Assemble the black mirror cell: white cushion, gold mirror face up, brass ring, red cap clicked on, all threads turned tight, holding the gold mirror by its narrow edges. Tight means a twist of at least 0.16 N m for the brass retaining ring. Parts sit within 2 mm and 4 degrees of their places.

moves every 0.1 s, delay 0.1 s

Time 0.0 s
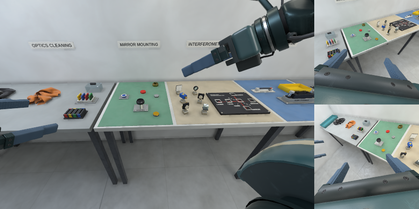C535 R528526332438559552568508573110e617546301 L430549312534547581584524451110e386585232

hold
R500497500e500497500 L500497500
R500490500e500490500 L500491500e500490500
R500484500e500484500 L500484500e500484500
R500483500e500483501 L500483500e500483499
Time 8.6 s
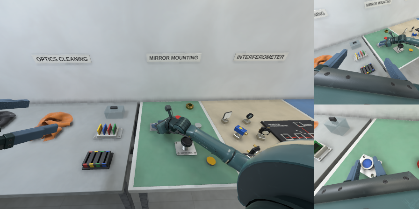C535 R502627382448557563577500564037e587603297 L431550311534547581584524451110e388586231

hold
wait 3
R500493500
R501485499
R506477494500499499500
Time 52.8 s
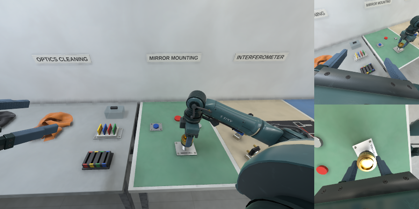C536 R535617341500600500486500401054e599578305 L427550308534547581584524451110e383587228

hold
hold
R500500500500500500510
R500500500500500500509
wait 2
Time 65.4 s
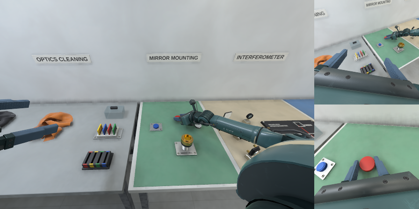C535 R537628400453556568582500557045e606579304 L431550311534547581584524451110e388586231

R500468483500495500500
R500466470500493500500
R500469457500491500500
R500476448500490500500
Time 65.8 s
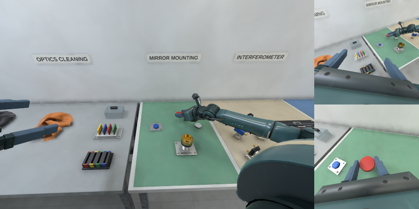C535 R538616392450556565579500561045e613569301 L431550311534547581584524451110e388586231

R501480445500489501500
R499482444500488501500
R498484444500488500500
R499486447499490500500
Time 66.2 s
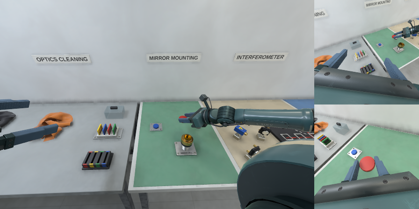C535 R537606370440556557569499573045e622543295 L431550311534547581584524451110e388587231

R501489452499492501500
R501495460499494501500
R501500469500496500500e507501479
R501506481
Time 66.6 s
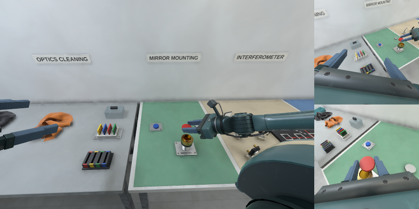C535 R538602350434556550560500580045e625531286 L431550311534547581584524451110e388587231

R500509491500499500500
R499509497
R500506500
hold
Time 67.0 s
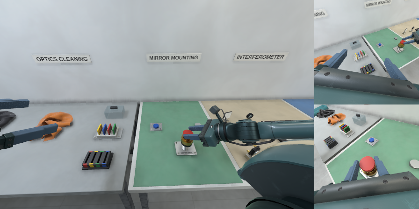C535 R538604345433556548559500581045e627534282 L431550311534547581584524451110e388586231

R500500500
hold
hold
R501503500
R501506500
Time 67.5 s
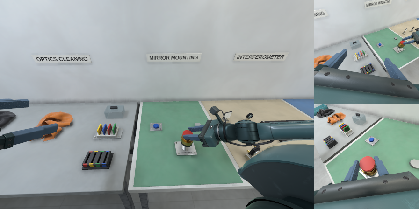C535 R538605345433556548558500581045e627535282 L431550311534547581584524451110e388586231

R501507501
R500507501
R500506500e501509499
R500506500
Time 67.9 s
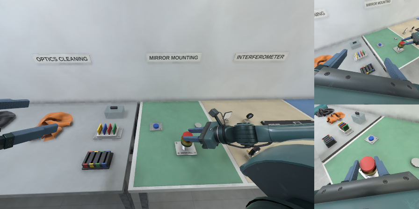C535 R538608345433556548559500581045e627537283 L431550311534547581584524451110e388586231

R500504500
hold
R500501500
hold
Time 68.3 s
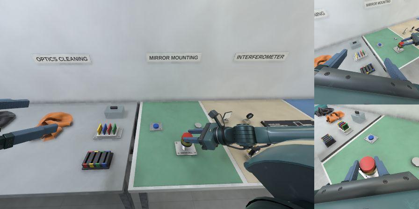C535 R538609345433556548559500581045e627539282 L431550311534547581584524451110e388586231

hold
R500503500
R500505500
R500507500
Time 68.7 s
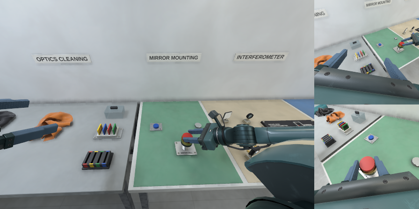C535 R538610345433556549559500581045e627540282 L431550311534547581584524451110e388586231

R500509500
R500511500
R500512500e500508503
R500512500e500507504
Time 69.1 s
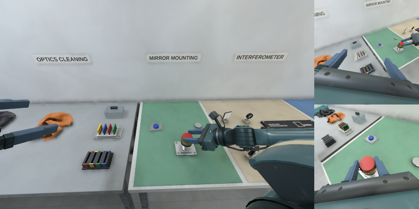C535 R538610346432554549558500581046e627541282 L431550311534547581584524451110e388586231

Re499504504
hold
R500508500498500498500
hold
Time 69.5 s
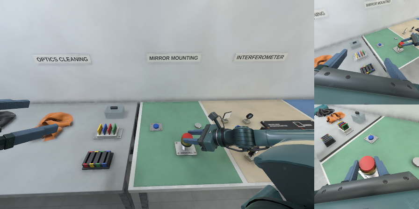C536 R534611343432554549558499581045e623543279 L426550308534547581584524451110e383587228

hold
R500505500
R500503500
R500501500
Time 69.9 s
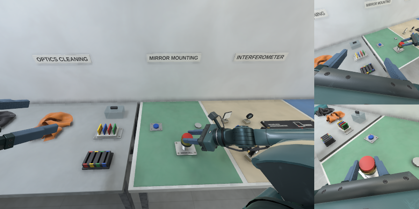C536 R534611343433555549558499581045e623542279 L426550308534547581584524451110e383587228

R500499500
hold
hold
hold
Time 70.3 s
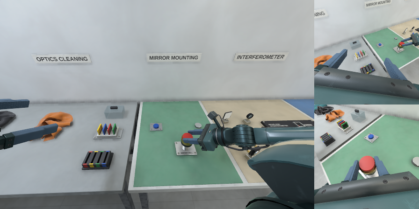C536 R534611342433557548558499581045e623541279 L427550308534547581584524451110e383586228

R500499500500500501517
hold
hold
R501500500
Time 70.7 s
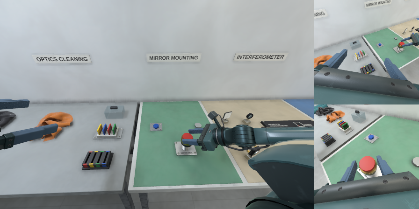C535 R538611345433556548558500581062e627541282 L431550311534547581584524451110e388586231

R502495499
R503487498
R508480494
R516475488
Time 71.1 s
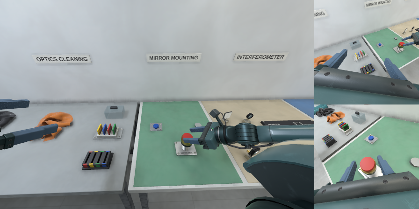C535 R539607345433556548558500581062e627538281 L431550311534547581584524451110e388586231

R523475484500501500500e496451477
R528479480e489444478
R529483480e484446481
R526487481e484456484
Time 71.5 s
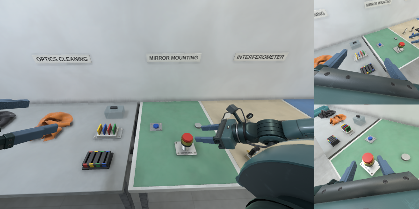C535 R550597337433556549559499581062e626519272 L431550311534547581584524451110e388586231

R521491485e487470488
R515494489e490480492
R510497493e493488495
R505499497e496495498
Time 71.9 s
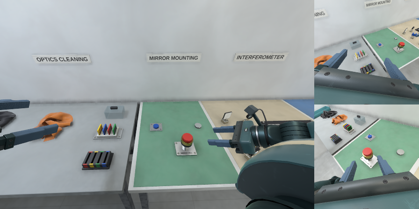C535 R558594331433556549559499581062e620504267 L431550311534547581584524451110e388587231

Re499499499
R500500500
hold
hold
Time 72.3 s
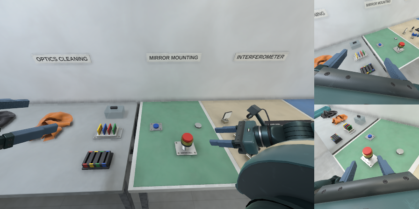C535 R558593331433556549559499581062e619502266 L431550311534547581584524451110e388586231

hold
hold
hold
hold
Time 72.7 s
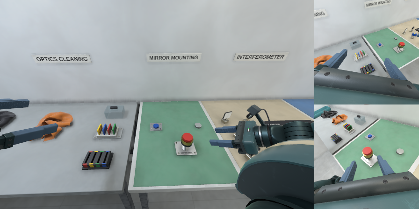C535 R558593331433556549559499581062e619502266 L431550311534547581584524451110e388586231

hold
hold
hold
hold
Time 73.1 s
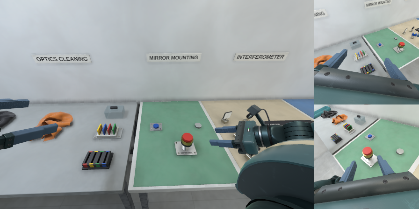C535 R558593331433556549559499581062e619502266 L431550311534547581584524451110e388586231

done
